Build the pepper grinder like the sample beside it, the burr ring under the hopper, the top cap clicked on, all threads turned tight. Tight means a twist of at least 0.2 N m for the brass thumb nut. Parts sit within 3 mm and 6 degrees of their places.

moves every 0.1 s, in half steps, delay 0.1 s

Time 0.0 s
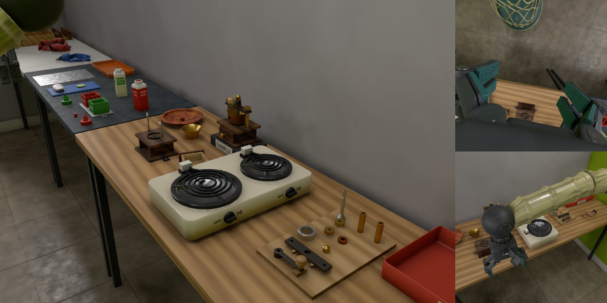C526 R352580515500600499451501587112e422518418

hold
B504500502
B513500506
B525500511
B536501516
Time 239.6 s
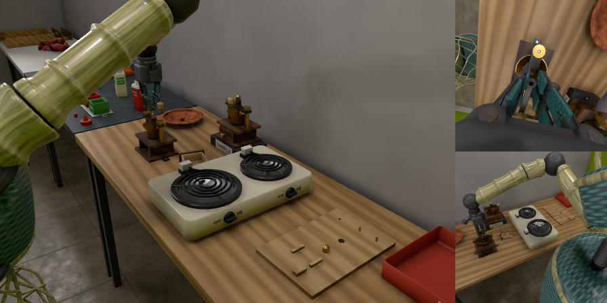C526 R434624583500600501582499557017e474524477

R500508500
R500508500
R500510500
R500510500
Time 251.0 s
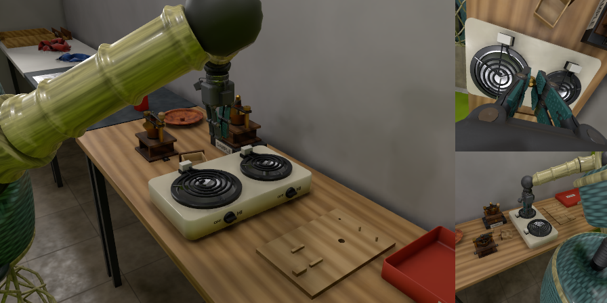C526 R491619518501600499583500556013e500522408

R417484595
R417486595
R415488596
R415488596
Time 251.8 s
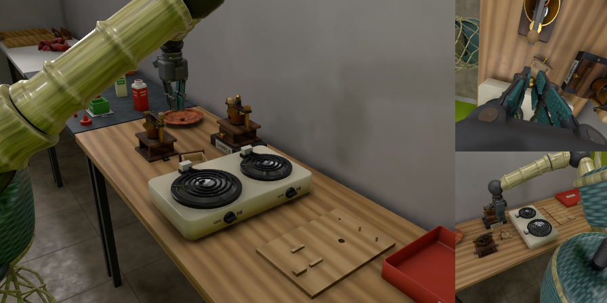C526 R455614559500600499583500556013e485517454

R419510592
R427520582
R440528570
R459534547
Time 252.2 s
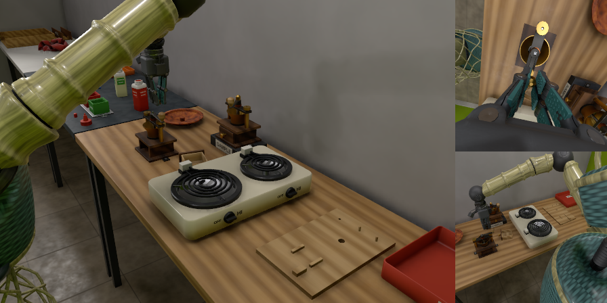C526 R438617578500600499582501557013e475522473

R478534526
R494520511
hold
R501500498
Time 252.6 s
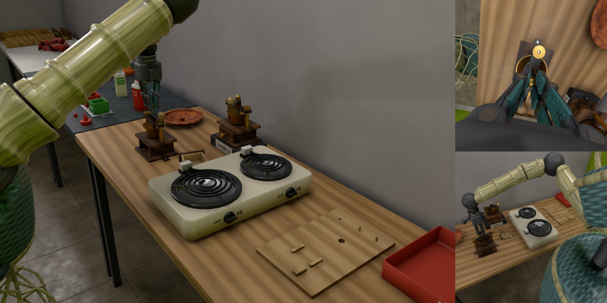C526 R433623583500600500582500557013e473524478

hold
hold
hold
hold
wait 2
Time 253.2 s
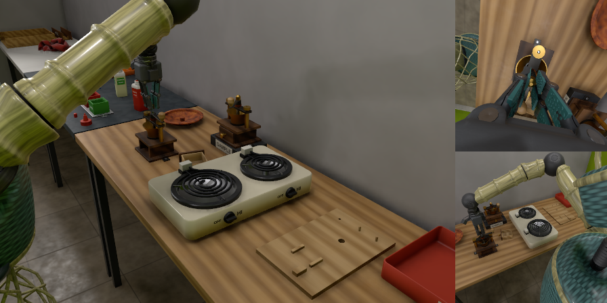C526 R434623583500600500582500557013e474524477

R501500498
hold
hold
R500500500
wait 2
R500502500
R500504500
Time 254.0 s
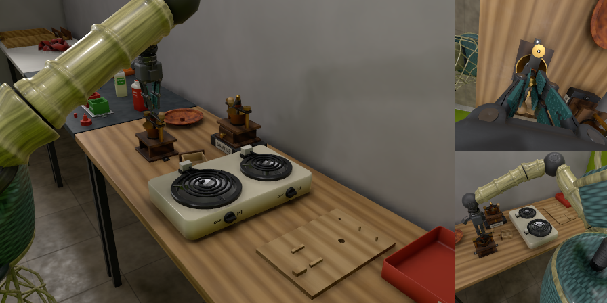C526 R434623583500600500582500557013e474524477

R500506500
R500506500
R498508499
R498508499
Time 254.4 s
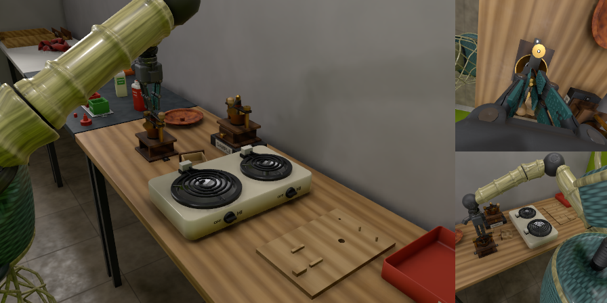C526 R434625583500600500582500557013e474525478

R500510500
R500510500
R500512500
R500510500
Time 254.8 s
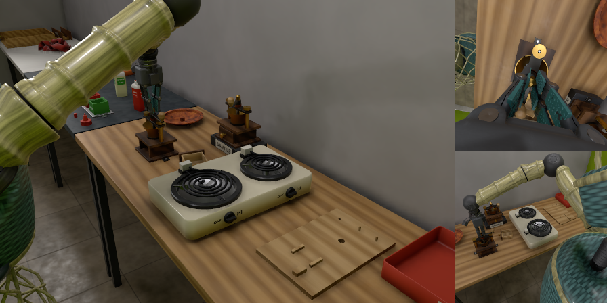C526 R434627583500600500582500557013e474526478

hold
R500500500
hold
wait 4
R498500499500500500515
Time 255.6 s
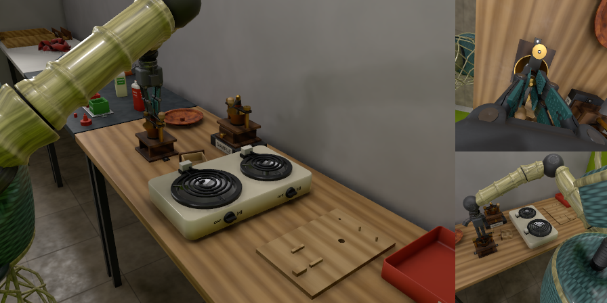C526 R434627583500600500582500557013e474526478

hold
R500500500
hold
R500496500
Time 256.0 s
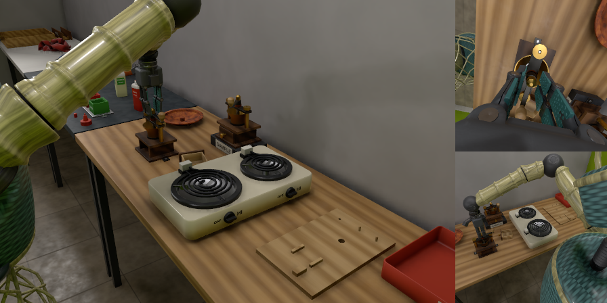C526 R434628583500600500582500557028e474526478

R500488500
R500478500
R500474500
R498478499
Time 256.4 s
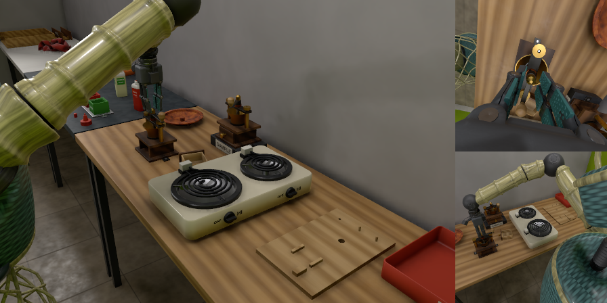C526 R434624583500600500582500557028e474525477

R497488500
hold
hold
R500500500
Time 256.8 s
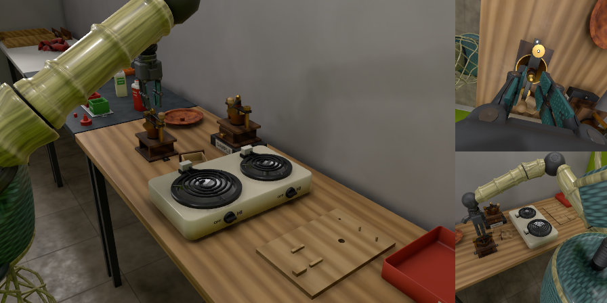C526 R434622583500600500582500557028e474524477

R500500500500500500472
hold
hold
hold
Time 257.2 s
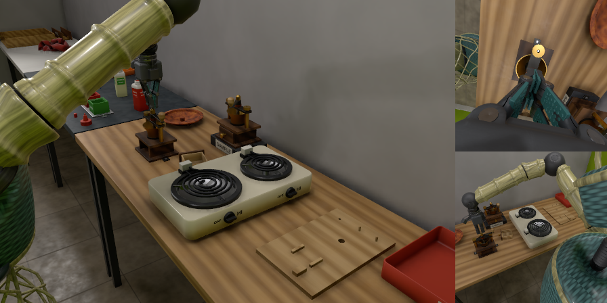C526 R434622583500600500582500557000e474524477

hold
R498504499
R500508500
R500512500
R500510500
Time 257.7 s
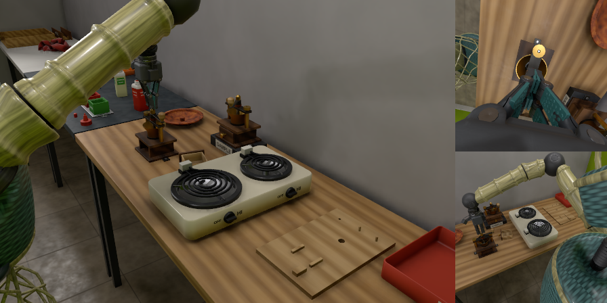C526 R434624583500600500582500557000e474525477

R500510500
R500510500
R500514500
R500518500
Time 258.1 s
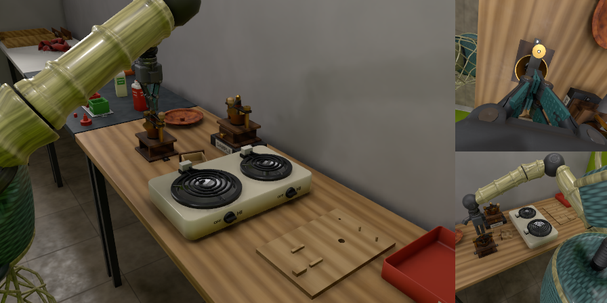C526 R434625583500600500582500557000e474525478

R500522500
R500526500
R500528500
R500532500
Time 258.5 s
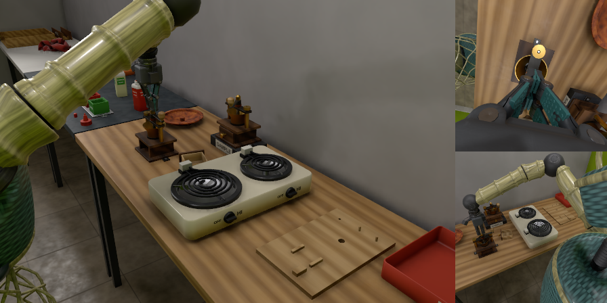C526 R434625583500600501582499557000e474526478

R500502503500500500500
R500502500
hold
hold
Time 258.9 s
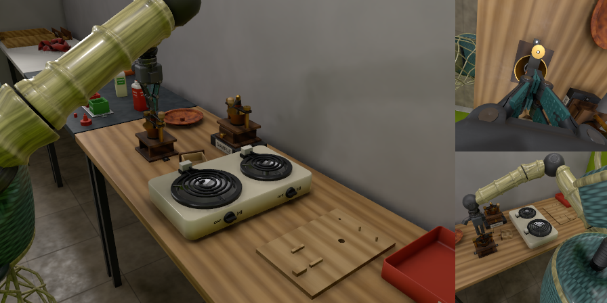C526 R434625583500600500582500557000e474526477

hold
hold
R500498500499500502500
R500492500
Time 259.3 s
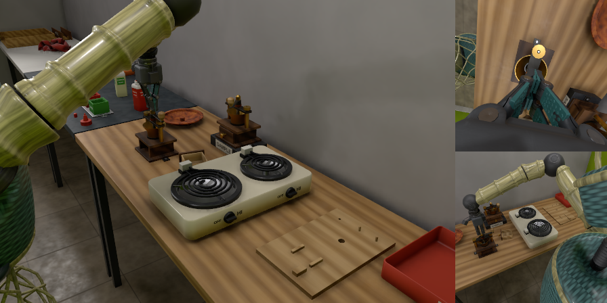C526 R434625583500600500582500557000e475526477

R500486500
R498484499
R498490499
hold
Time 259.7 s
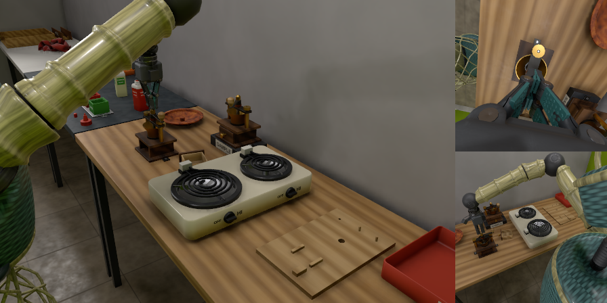C526 R434622583500600500582500557000e475525477

hold
R518484494500504500534
R538466485500510500500
R567464475500518500500
